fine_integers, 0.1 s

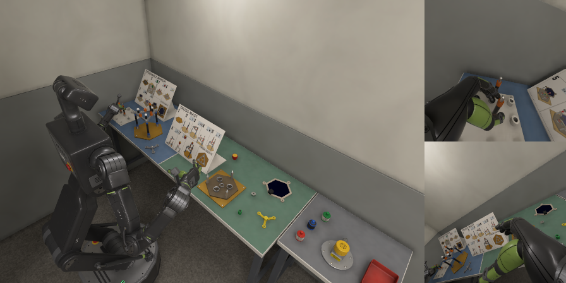R 277 -380 377, 23 92 -31, 97 -25 0, 96, tips 15 -12 123, 21 106 124, 4 106 125, -13 107 122, -28 104 102. L 528 682 80, 76 23 -61, 29 -96 0, 28, tips 15 -25 125, 24 -69 126, 6 -68 125, -10 -40 66, -22 -39 59. Base. Camera -196 -995 1141, 57 54 -63, 71 -70 4
27652,-38007,37661,-16465,-12776,-11944,9600,1495,-1208,12305,2111,10567,12423,395,10634,12532,-1254,10671,12162,-2814,10437,10222,52846,68219,8027,-26790,-4051,-13154,2793,1497,-2541,12477,2418,-6856,12562,645,-6812,12509,-1004,-4010,6618,-2163,-3859,5905,0,0,0

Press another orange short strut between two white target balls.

27649,-38003,37662,-16450,-12777,-11964,9600,1492,-1200,12307,2112,10562,12425,393,10631,12533,-1256,10666,12164,-2815,10434,10224,52842,68214,8031,-26790,-4054,-13155,1667,1497,-3141,12477,2418,-6256,12562,645,-6312,12509,-1008,-3982,6550,-2129,-3853,5899,6,-18,0
